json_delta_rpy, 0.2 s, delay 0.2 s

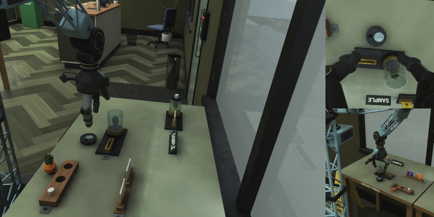R 425 -191 981, 0 2 -100, 16 99 2, 75, tips 0 -50 175, 30 124 157, 0 48 178, -30 124 158. Camera 521 -1028 1446, 18 87 -46, 98 -16 8

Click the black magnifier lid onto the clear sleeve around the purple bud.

{"arm": {"position": {"x": -3.5, "y": -1.2, "z": -18.0}, "rotation": {"roll": 0.1, "pitch": 0.0, "yaw": 1.0}, "grip": 0.50}}
